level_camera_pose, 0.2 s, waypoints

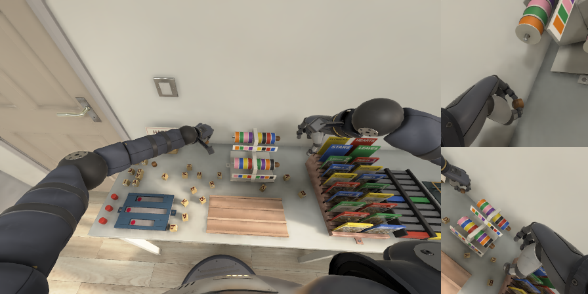R 273 400 348, 0 100 0, -12 0 99, 37, tips 15 11 124, 15 82 125, 6 44 74, -10 40 66, -21 39 59. L -73 606 548, -11 95 29, -59 17 -79, 9, tips 15 -29 124, 15 -63 125, 7 -44 63, -10 -42 56, -22 -42 51. Base. Camera 1507, 0 77 64, 100 0 0
R568600337500600500488500599037t500500500i500500500m500500500r500500500l500500500 L482651387489595529441517421009t500500500i500500500m500500500r500500500l500500500 B500500500

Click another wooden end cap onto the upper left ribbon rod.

R568600337500600500488500599036l500501500 L484649386501597524448520417000t501490498i502510498l501501501
